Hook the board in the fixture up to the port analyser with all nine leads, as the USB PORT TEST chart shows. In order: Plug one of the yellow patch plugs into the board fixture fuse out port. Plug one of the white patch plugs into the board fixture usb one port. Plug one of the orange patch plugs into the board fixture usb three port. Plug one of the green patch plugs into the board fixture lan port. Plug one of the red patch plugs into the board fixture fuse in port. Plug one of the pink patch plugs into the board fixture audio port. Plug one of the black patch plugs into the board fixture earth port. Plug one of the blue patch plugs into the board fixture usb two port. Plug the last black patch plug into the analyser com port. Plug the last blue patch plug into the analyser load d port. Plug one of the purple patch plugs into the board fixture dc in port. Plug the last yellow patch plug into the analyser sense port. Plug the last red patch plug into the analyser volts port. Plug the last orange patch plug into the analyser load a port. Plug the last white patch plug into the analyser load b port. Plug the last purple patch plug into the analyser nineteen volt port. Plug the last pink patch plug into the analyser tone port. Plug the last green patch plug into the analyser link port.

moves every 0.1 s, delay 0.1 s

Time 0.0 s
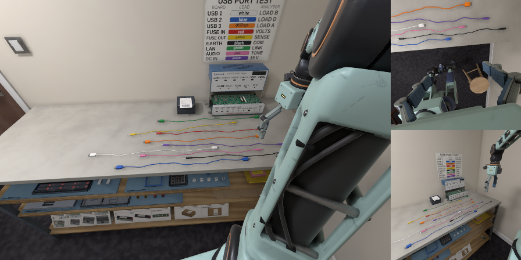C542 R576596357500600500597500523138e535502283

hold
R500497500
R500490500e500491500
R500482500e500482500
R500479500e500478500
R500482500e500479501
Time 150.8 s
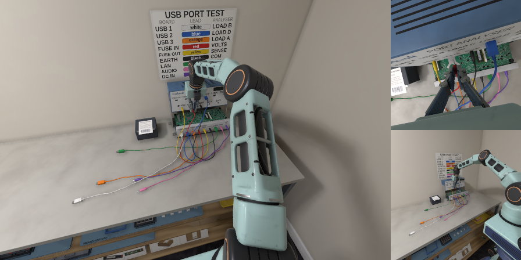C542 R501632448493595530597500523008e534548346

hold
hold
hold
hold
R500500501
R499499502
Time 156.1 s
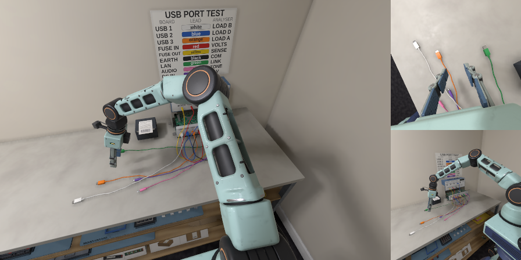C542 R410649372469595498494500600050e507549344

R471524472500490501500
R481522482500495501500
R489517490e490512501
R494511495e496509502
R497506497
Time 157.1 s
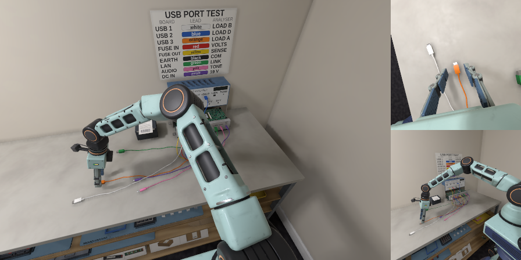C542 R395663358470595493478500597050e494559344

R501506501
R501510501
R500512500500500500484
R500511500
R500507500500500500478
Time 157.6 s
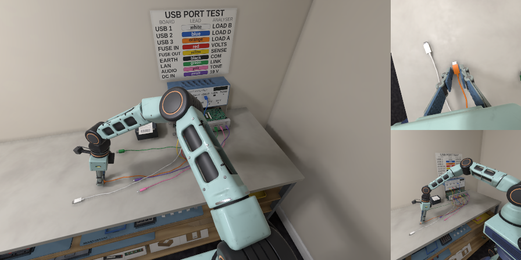C542 R396667358470595493477500597021e493561345

hold
hold
hold
hold
hold
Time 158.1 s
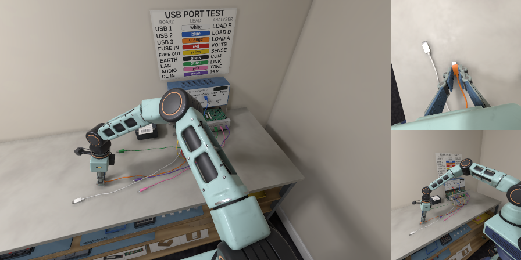C542 R396668358470595493477500597014e493562345

R501484501500501500500
R504467504500502500500
R514456514500507500500
R525456524500514500500
R534463534499519500500
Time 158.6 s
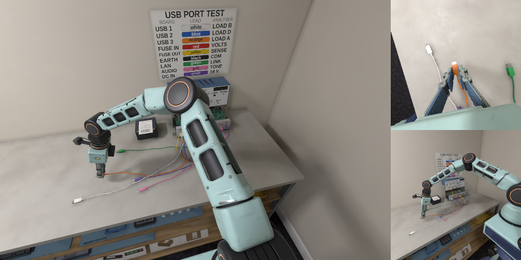C542 R400654363469595496486499599014e497554344

R540473538499521500500e531477497
R543478542499522500500e531479496
R543478541500522499500e526480493
R543478541500523499500
R542479540500523499500
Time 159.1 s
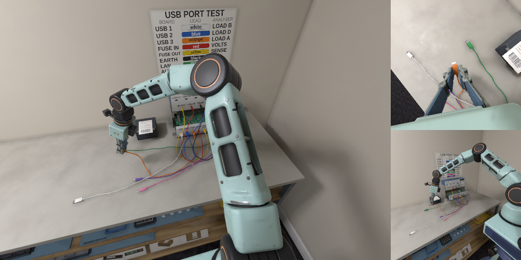C542 R423639383469595508526500596014e514540340

R543478541500523499500
R543478541500523500500
R544478542500523500500
R543478541500522499500
R542478541500522499500e509496497
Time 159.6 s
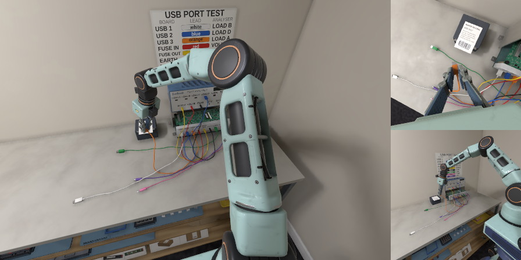C542 R447627406476595520565501576014e523532335

R543478542501523499500e508498499
R544479542501523500500
R543479541500523500500
R543481543500523499500
R538487543501521499500
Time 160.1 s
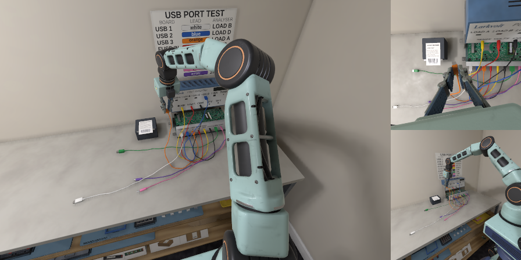C542 R471615428486595528591501542014e527532336

R525500538501515500500
R513511530501509500500
R503515520501504499500
R498511511
R498505506
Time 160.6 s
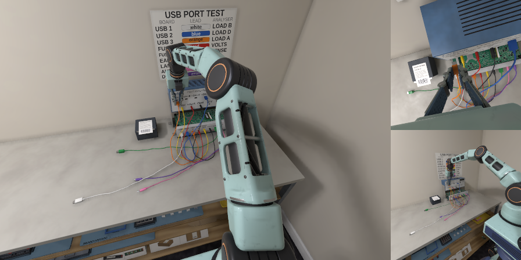C542 R481617444493595530597500522014e523542343

R499502505
R499501505
R499500503
hold
hold
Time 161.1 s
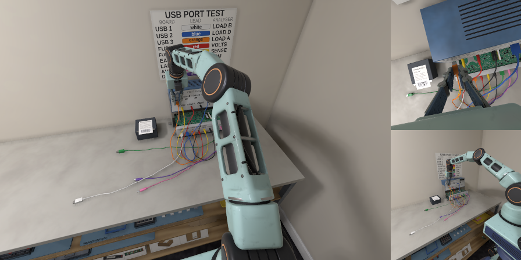C542 R480618446493595531597500523014e521546345

hold
R500500501
R500499502
R499499503
R498499504
R499500505
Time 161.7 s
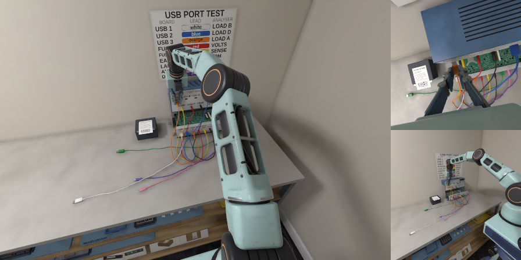C542 R480618447493595531597500523014e519548346

R499500505
R499499506
R498499508
R498499509502500501500
R498499510503500501500
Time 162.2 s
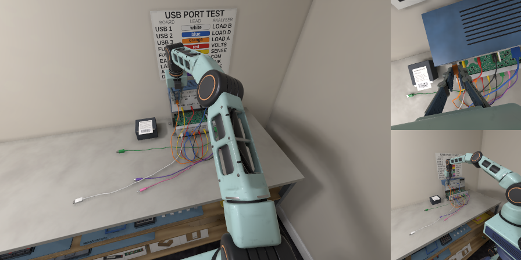C542 R479618449494595529597500523014e517551348

R497499511
R498498509
hold
hold
hold
R499499503
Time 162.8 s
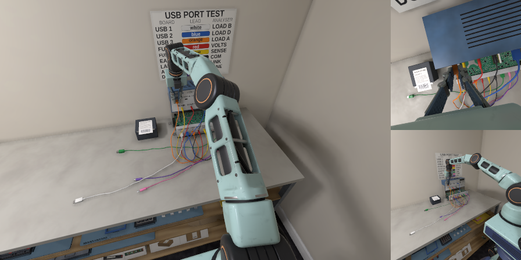C542 R479618450493595529597500523014e516553349

R500500499501500500500
hold
R500500499
hold
hold
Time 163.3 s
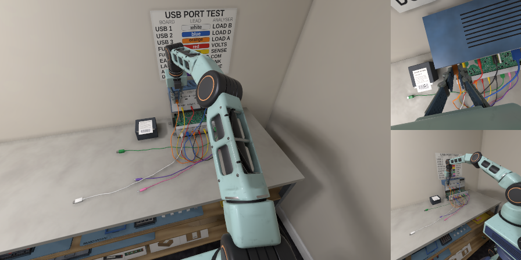C542 R479618450493595530597499523014e517551347

R500500499500500500510
R500500499500500500508
hold
hold
R499493496500499500500
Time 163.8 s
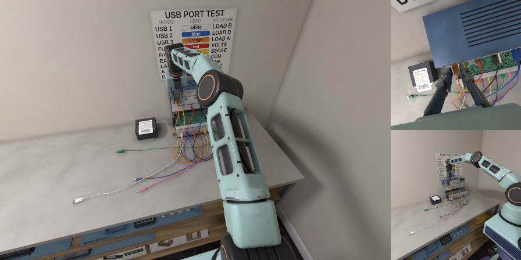C542 R479618450493595531597499523022e517551347

R497479489500497500500
R488477477500493500500
R474490462499486500500e513471483
R463505454499480500527
R459514452500478500500
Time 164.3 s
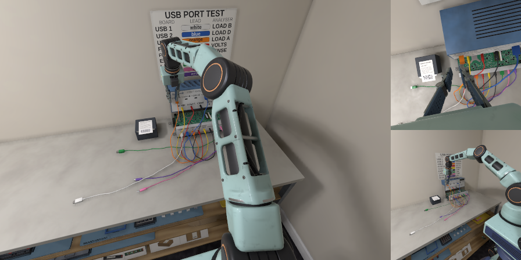C542 R473611440490595530594499534022e521540342

R457519452500478501500
R457521453499478501500
R459520454499478500500
R459520454499478500500
R458520454499479500500e494504502
